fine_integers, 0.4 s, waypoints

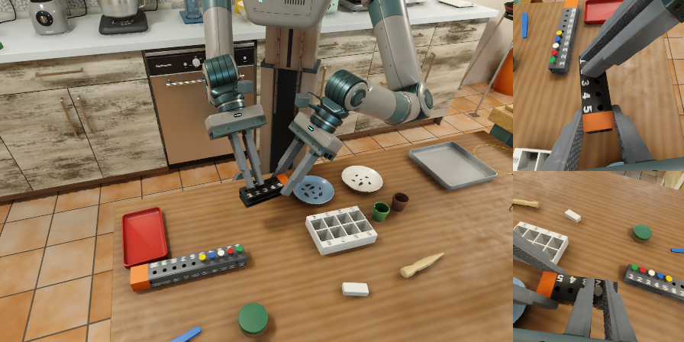R 672 82 131, 49 46 -74, 69 -72 1, 13. L 626 137 98, 40 -41 -82, -72 -69 0, 40. Camera 1183 239 608, -74 -22 -64, -29 96 1
67236,8246,13070,-25099,-10191,-9759,1346,62574,13657,9752,25700,-10961,8131,3973

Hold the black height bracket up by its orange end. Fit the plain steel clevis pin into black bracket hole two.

67228,8238,13059,-25125,-10197,-9787,3448,62552,13660,9890,25649,-10937,8218,2931
